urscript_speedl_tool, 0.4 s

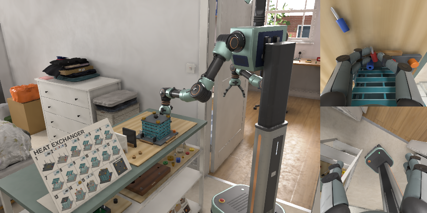R 588 632 1995, 0 100 0, 99 0 -13, 126, tips 0 -80 143, 12 78 144, -12 79 144. L 6 720 1627, -9 99 -11, 76 0 -64, 15, tips 0 17 146, 12 -15 147, -12 -15 147. Base. Camera 759, -1 33 94, 100 3 0

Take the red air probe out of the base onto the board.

speedl(in_tool([0.001, 0.000, 0.000, 0.00, 0.00, 0.00]), a=5) # right
rq_move(0) # right
set_thumb([0.000, 0.000, 0.000]) # right
set_index([0.000, 0.000, 0.000]) # right
set_middle([0.000, 0.000, 0.000]) # right
speedl(in_tool([-0.002, 0.000, 0.000, 0.00, 0.00, 0.00]), a=5) # left
rq_move(255) # left
set_thumb([0.000, -0.015, 0.000]) # left
set_index([0.000, 0.015, 0.000]) # left
set_middle([0.000, 0.015, 0.000]) # left
set_base([0.000, 0.000, 0.000])
